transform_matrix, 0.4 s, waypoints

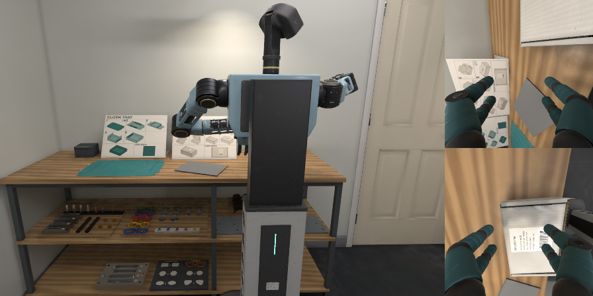R 488 -194 153, 3 1 -100, -100 0 -3, 78, tips 19 -47 131, 19 47 131, -19 47 131, -19 -46 131. L 426 65 163, 77 2 -64, -64 -2 -77, 80, tips 19 48 131, 19 -48 131, -19 -47 131, -19 48 131. Base. Camera -1015 217 514, 97 -3 -25, -3 -100 1
right matrix: -0.003 -0.999 0.033 0.488 -1.000 0.003 0.006 -0.194 -0.007 -0.033 -0.999 0.153; gripper: 0.078; thumb: 0.019 -0.047 0.131; index: 0.019 0.047 0.131; middle: -0.019 0.047 0.131; ring: -0.019 -0.046 0.131
left matrix: 0.030 -0.643 0.765 0.426 -1.000 -0.018 0.024 0.065 -0.002 -0.765 -0.644 0.163; gripper: 0.080; thumb: 0.019 0.048 0.131; index: 0.019 -0.048 0.131; middle: -0.019 -0.047 0.131; ring: -0.019 0.048 0.131
base: 0.000 0.000 0.000

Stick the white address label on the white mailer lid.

right matrix: -0.104 -0.991 0.086 0.460 -0.994 0.105 0.005 -0.286 -0.014 -0.085 -0.996 0.163; gripper: 0.080; thumb: 0.019 -0.048 0.131; index: 0.019 0.048 0.131; middle: -0.019 0.049 0.131; ring: -0.019 -0.048 0.131
left matrix: 0.031 -0.644 0.765 0.426 -1.000 -0.019 0.024 0.064 -0.001 -0.765 -0.644 0.163; middle: -0.019 -0.048 0.131
